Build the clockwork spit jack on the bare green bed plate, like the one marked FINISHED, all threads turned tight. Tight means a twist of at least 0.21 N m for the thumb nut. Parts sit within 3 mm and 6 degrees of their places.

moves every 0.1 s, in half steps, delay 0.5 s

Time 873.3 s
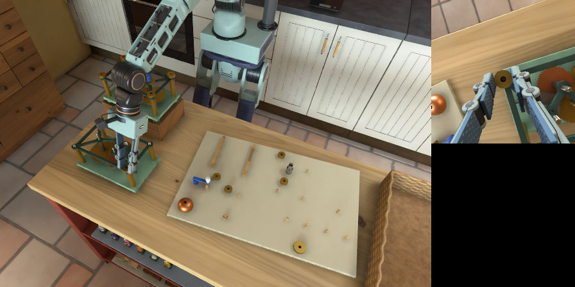C550 R436685382477594475425500566027e498586468

R502498498498510502511
R502500498498492500500
R500500500498474498500
R498502504500438500500
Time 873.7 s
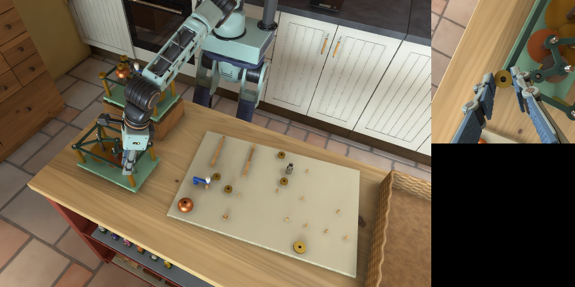C550 R436685381467594495483499599027e503599461

R497500506500406500500
R499500506500394500500
R496500504500394500500
R498500502500396500500
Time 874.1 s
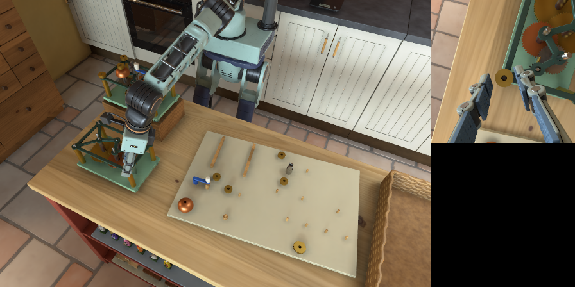C550 R436685381467594495485500599038e503603460

R496498502500394500500
R494498501500392500500e406518530
R494500501500396498500
R496504500500400498500
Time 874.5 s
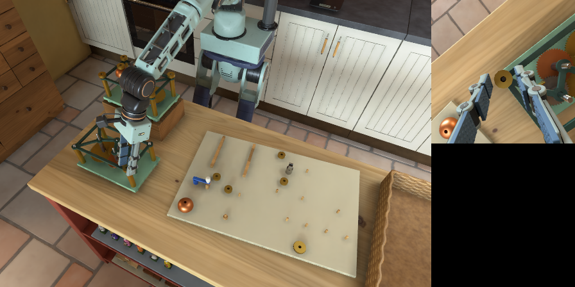C550 R436685382477594476428500569038e500589466

R494502499500408500500
R496502500500444500500
hold
hold
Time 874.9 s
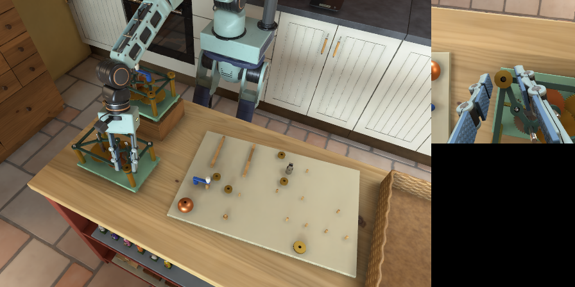C550 R435685382505594467401500487038e477589476

R500500502500500500500
hold
R500500500500500500477
R500498500500502500500
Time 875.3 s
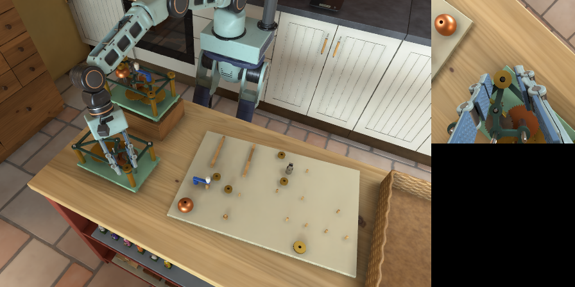C550 R435685382519594472416501446038e468602474

R500500500500508500500
R502500498500542500500
R504500498500580500500
R504500498498600500500
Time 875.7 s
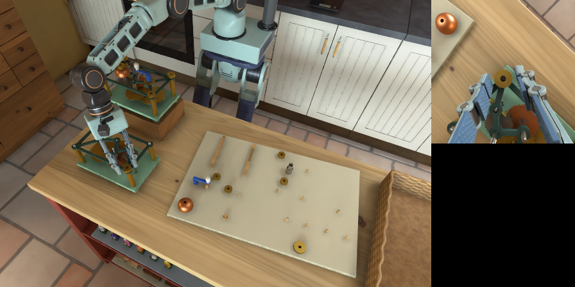C550 R435685382519594472416501446038e468602475

R504500498500608500500
R504500496500610498500
R504500496500608498500e601506457
R504500496500608498500
